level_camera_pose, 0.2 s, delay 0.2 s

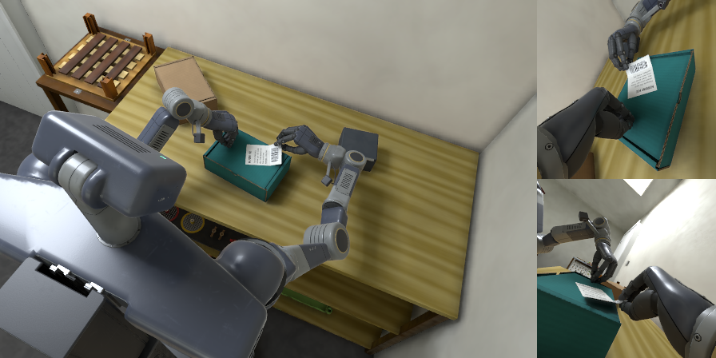R 97 956 730, -76 57 30, -47 -81 34, 0, tips 14 40 124, 21 50 125, 5 48 124, -13 47 122, -28 49 109. L -67 965 731, 5 100 2, -95 6 -32, 0, tips 14 -44 123, 22 -50 126, 4 -49 124, -12 -51 122, -28 -53 110. Base. Camera 1053, 6 85 53, 100 -7 0
R524739433424557530453419534000t500500500i500500500m500500500r500500500l500500500 L483741433505600502405506468000t500500500i500500500m500500500r500500500l500500500 B500500500

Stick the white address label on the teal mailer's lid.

R524737433424557530453419535000t503511496i499493497m500499500 L483742433505600501405505468000t504483493i498511495m501503499
